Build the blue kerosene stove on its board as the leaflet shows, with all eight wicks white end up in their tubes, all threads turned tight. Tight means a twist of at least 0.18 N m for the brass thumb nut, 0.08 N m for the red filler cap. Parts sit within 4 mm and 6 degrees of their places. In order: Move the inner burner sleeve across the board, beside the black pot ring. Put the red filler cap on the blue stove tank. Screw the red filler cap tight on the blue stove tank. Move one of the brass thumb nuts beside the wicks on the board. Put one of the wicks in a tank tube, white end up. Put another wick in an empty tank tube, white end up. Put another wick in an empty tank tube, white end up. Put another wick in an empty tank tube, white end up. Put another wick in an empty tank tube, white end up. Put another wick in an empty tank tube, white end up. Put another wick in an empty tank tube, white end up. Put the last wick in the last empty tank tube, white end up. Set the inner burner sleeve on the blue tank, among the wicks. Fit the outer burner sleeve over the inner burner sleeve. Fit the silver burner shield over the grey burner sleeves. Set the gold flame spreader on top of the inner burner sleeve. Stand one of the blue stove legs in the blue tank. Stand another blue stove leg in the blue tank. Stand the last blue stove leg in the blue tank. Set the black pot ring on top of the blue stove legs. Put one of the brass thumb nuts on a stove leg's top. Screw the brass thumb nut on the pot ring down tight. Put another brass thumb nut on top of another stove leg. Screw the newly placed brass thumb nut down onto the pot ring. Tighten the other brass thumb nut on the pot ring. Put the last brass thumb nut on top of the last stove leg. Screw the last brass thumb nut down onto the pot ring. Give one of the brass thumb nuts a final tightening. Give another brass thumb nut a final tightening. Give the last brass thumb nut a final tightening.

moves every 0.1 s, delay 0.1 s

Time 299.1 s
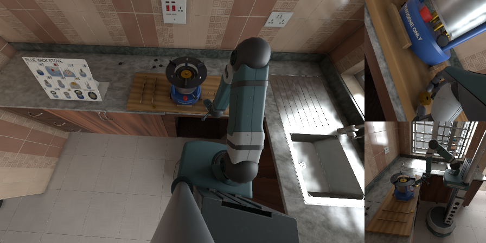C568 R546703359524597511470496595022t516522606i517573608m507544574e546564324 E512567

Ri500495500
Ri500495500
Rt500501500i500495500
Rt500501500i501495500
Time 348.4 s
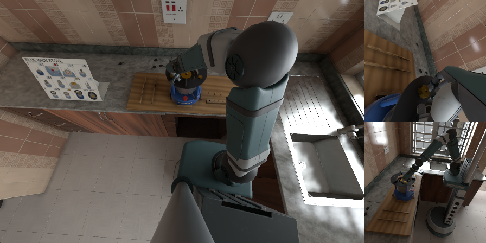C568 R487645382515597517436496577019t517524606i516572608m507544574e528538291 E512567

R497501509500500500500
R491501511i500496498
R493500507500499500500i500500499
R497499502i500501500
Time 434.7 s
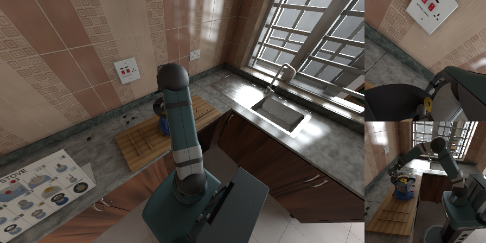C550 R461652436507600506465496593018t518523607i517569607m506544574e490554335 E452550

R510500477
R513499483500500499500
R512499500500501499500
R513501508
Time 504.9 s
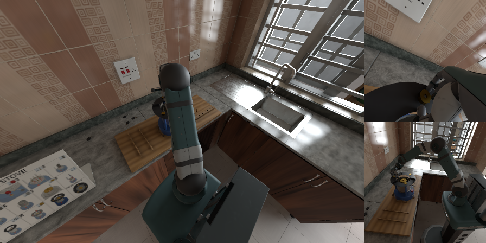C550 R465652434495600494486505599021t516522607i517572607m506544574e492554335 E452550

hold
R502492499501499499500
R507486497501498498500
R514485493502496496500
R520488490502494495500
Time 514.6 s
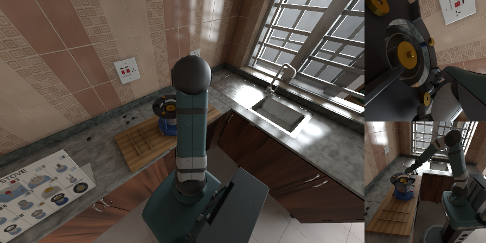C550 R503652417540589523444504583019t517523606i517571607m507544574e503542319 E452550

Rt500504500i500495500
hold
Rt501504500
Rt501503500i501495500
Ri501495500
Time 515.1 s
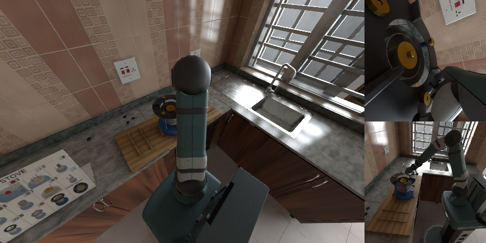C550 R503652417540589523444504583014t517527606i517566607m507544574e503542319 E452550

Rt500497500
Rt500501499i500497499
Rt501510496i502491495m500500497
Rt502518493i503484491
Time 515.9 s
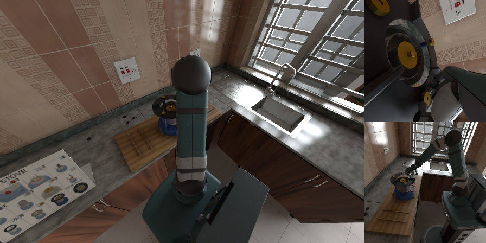C550 R503652417540589522444504583009t517529606i518563608m507544570e503542319 E452550

R500500500495511508500i504480488m500500497
R500500500494513510500
R501500500494514510500m500500497
R502500500495515510500
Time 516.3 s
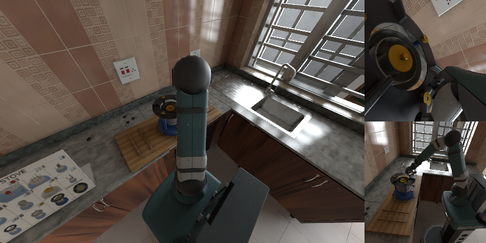C550 R502652416529595508460504592009t514529607i518562608m507544566e503543320 E452550

R502500500496516511500t506519489i504481489m500500497
R503499500496517511500
R503499500497517511500
R503499500498517510500
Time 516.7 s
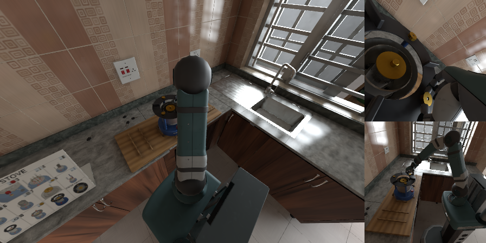C550 R501652416514599498481504598008t513530607i518562607m507544563e504543321 E452550

R505500501498517510500
R507499501499517510500
R507499500500517511500t503518491i503484491m500501499
R507499500500517511500
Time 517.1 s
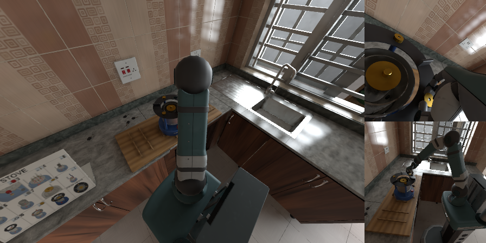C550 R502652416501600495500505600006t517531606i519560606m507544563e505543321 E452550

R506499500501517511500
R505498499502517511500t499516492i503484492
R505498499502515510500
R504498499501511508500
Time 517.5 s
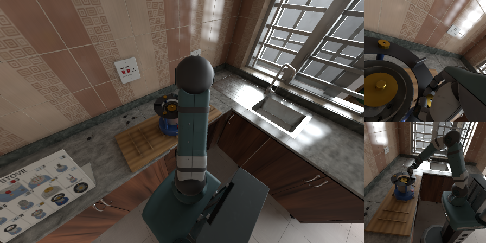C550 R502652416485599499522505597000t521539604i519554605m507545562e506543320 E452550

R503498498501506505500t499513492i503486491
R502499498501503502500
Rt498514491i503484490
R502499498t499515490
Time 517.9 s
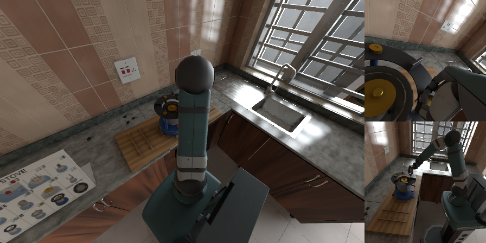C550 R502652416481598501529505596000t522542604i519552606m507545562e506543320 E452550

hold
R500499498500500501500t499517489i504483488
R498500499
R496500499i504483487
R496500499500499501500t499518488i504482487
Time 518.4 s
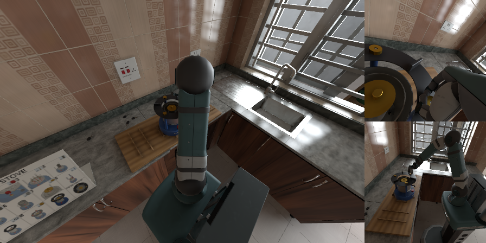C550 R501652416480598501529505596000t522542605i519550607m507545562e506543320 E452550

R496500500i504482486
R496499499
R494499499500499500500t499519486i504482485
R493498500
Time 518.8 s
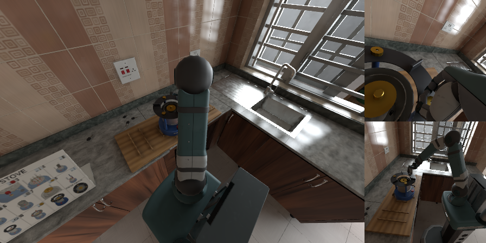C550 R499652417480598501528505596000t522542606i519550608m507545562e505543320 E452550

R494494501500499500500t499517488i504483486
R495489502t498512493i503489492m500500501
R497485501t498512492i503488491m500499502
R498485500m500499503
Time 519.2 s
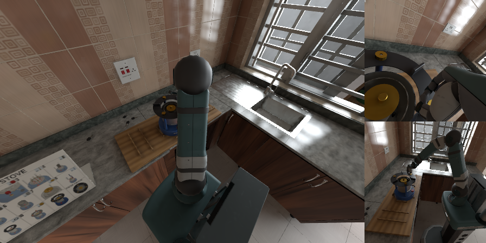C550 R497649417480598500526505596000t522542606i519551608m507545563e504542319 E452550

R499490500t498514491i503487490
hold
Rt498512491i503488491m500501499
Rt498508493i502491493m500500497
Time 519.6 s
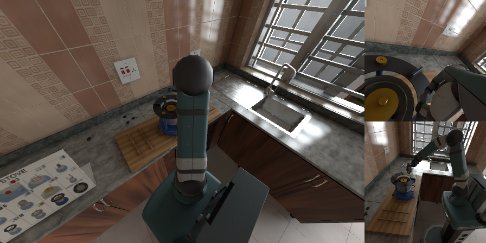C550 R497646417480598500526505596000t522542606i519551608m507544565e504541317 E452550

Rt497505495i501495495m500500497
Rt497502497i501498497m500500497
R501500500t497500498i501500498
R506501499t497495500i500505500m500500502
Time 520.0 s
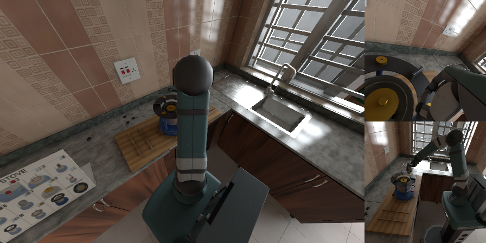C550 R497646417480598500526505596000t521542605i519552607m507544562e504541317 E452550

R511501497500501499500t497485502i498516501m500500507
R515500495500501499500t497481501i497522501m500499508
R516500495500502499500t498482501m499499510
R516500496500502499500
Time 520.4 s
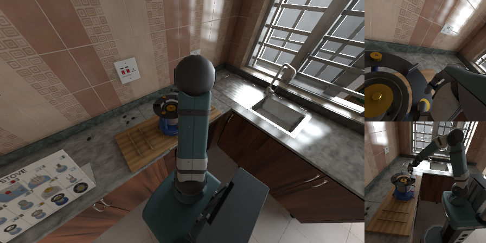C550 R502646416481598501528505596015t517526606i517569608m507544568e505541316 E452550

R513501497t499496500i499502499
R508501498t500499500
R504500499t500501500i500499500
hold
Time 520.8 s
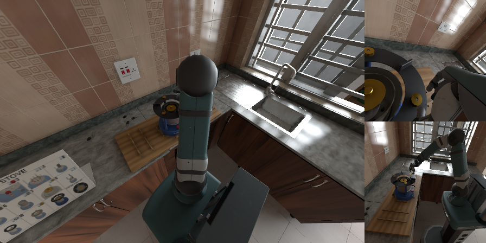C550 R506646415482598501529504595024t517520606i516574607m506543574e506540315 E452550

R501500500500500500500i500499500
R500500500t500503500i500497500
R499500500499497498500t500503499i501495498
R497501501499494497500t500503500i500497500
R495502502499491494500t500505499i501495498m500500499
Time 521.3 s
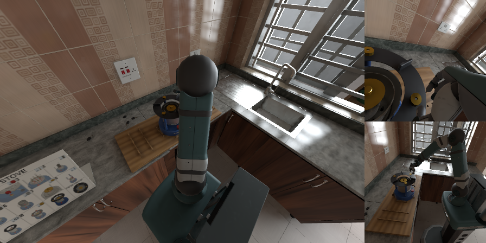C550 R506646415483599500528505596020t517522606i517571607m506543574e506540315 E452550

R494502502499488493500t500500501i500501501m500500501
R494501501499486491500t500503499i500496499m500500499
R495501501499485491500t500498500i499502501m500500501
R497501501499485490500
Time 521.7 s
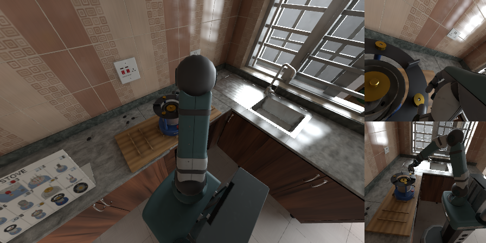C550 R504647415493600497512504599016t517525606i517569607m506543574e505541317 E452550

R498500501500485490500t500498501
R499500500501485490500
R499499500501485491500
R499500500501486491500
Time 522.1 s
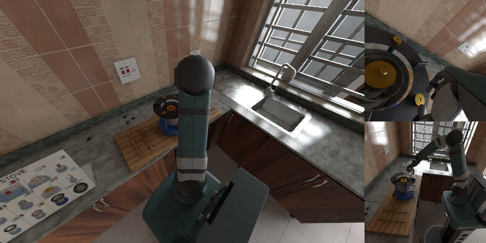C550 R504647415508600497491504599018t517524606i517570607m506543574e505541317 E452550

R499500500502486490500
R499500500503485490500
R499500500504486490500
R499500500504486490500
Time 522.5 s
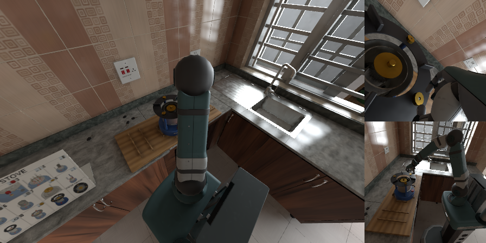C550 R504647416523597503470505595018t517523606i517570607m506543574e504541317 E452550

R499500500504487491500
R499504500504490493500
R500509499503493495500
R500511500
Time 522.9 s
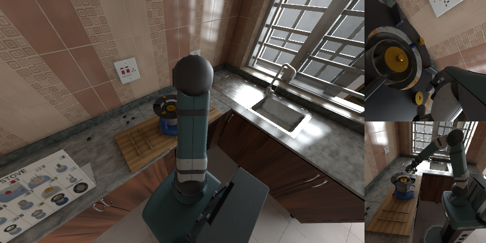C550 R504647416534593513454504589018t517523606i517570607m506543574e504541316 E452550

R500512500500499499500
R500508500
hold
hold
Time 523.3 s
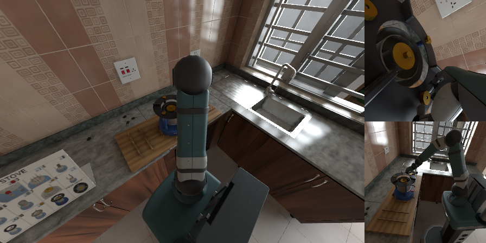C550 R505652416536592515451505587018t517523606i517570607m506543574e504542319 E452550

Rt501505500i501495500
hold
hold
Ri500495500
Rt500497500i499500500
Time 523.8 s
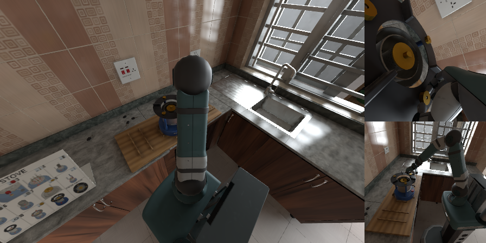C550 R505652416536592515451504587012t517527607i517565608m506543574e504542319 E452550

Rt500504497i501493497m500500499
Rt501513494i503487493m500500497
Rt502519492i504482490
Rm501500497
Rt502519492i503481490m501500497
Rm500500497
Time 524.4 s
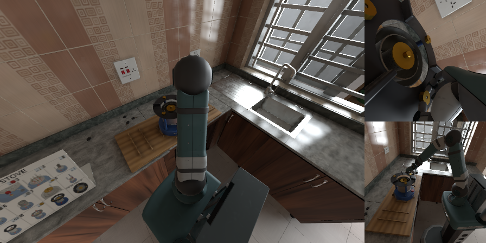C550 R505652416536592515451504587009t518529606i519563607m506543571e504542319 E452550

Rt502518491m500500497
Rm500500497
hold
R501500500499504503500t503519490m500500497
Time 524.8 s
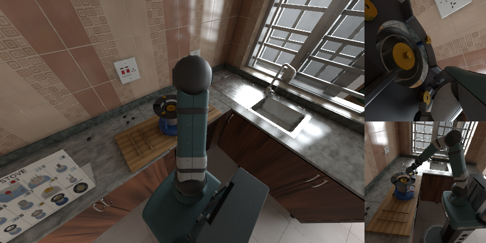C550 R504652416536592515451504587008t517530606i518563607m506543567e503542319 E452550

R501500500497508506500
R502500500496511508500
R502500500495514510500m500501498
R502500500495515510500
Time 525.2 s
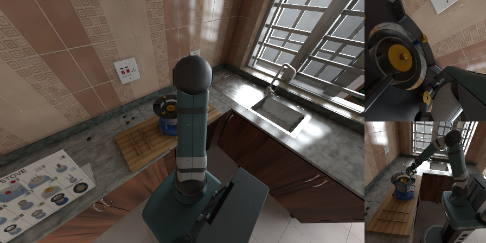C550 R504652416529596508462504592008t515530606i518563607m506543565e504542320 E452550

R503500500496515510500
R502500500497516510500
R501500499498516510500
R501499499498513509500
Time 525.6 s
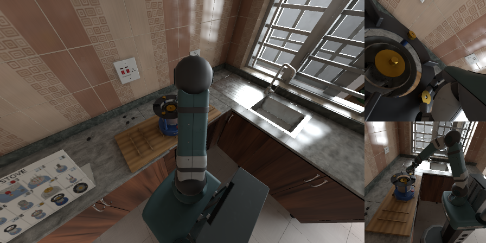C550 R504652416514599498482505598008t514530606i518562607m506544563e504543320 E452550

R501499499499510506500
R500499499499506504500t508518490m500501499
hold
R500500500500501500500
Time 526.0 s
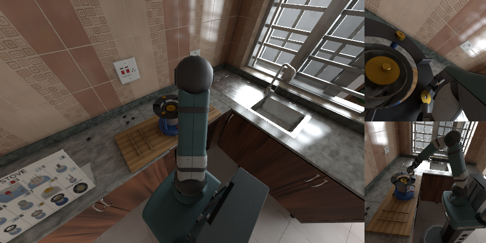C550 R503652415506600496494505600007t512531606i518562607m506544563e504543320 E452550

hold
hold
R500500500500503502500
R500499499500507504500t510518490i504483491
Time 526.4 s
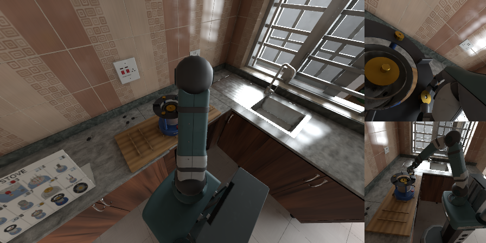C550 R503652416505600496494505600008t512531606i518562607m506545562e504543321 E452550

R500500499500510506500
R499500500500512507500
R500500500500511506500
R501500500500508505500
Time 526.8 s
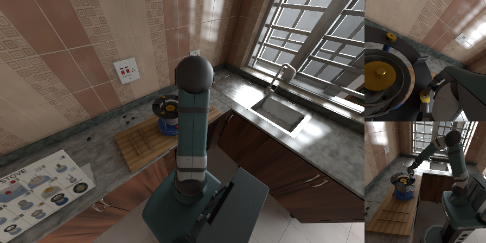C550 R503652415496600496507504600007t513531606i518562607m506545562e504543320 E452550

R501500500500505503500
hold
Rt512518489
hold
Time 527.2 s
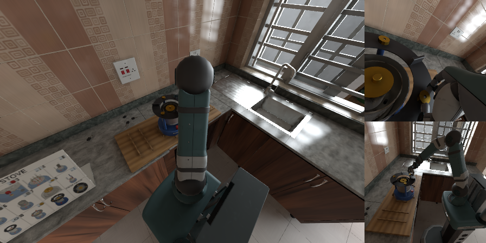C550 R502652415491600496514505599007t512532606i518562607m506545562e504543320 E452550

Rt509514493i503487494
Rt504505498i501495498
Rt500499500i500501500
R501500501t500496500i499502500
Rt500494500i499504499
R503501501t503489500i498510499m500499505
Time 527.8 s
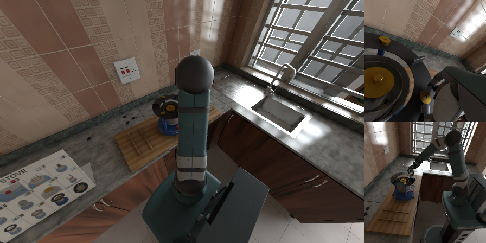C550 R502652415491600496514505599011t510529607i518565608m506545562e505543320 E452550

Rt505489501i498510500m500498507
Rt505494500i499506501m500499508
Rt504499500m500500507
R501500500t502502499m500500505
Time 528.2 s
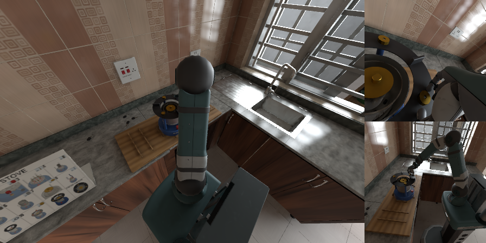C550 R503652415491600496514505599025t514518607i516574607m506543569e505543320 E452550

hold
Rm500500502
hold
R500499500t500497501i500503500
R502493500500500500500
